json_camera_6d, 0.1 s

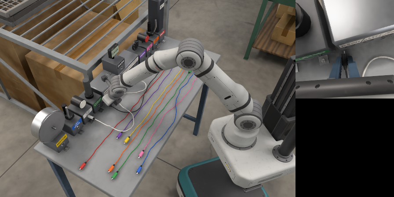R -200 27 1454, -32 40 86, 67 -56 50, 14. Base. Camera 1956, 0 -67 -75
{"arm": {"position": [-0.200, 0.027, 1.454], "rotation": [-0.676, -0.731, 0.088, 0.666, -0.556, 0.498], "gripper": 0.014}, "base": [0.000, 0.000, 0.000]}

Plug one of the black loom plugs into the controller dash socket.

{"arm": {"position": [-0.200, 0.027, 1.453], "rotation": [-0.676, -0.731, 0.088, 0.666, -0.555, 0.499], "gripper": 0.000}, "base": [0.000, 0.000, 0.001]}
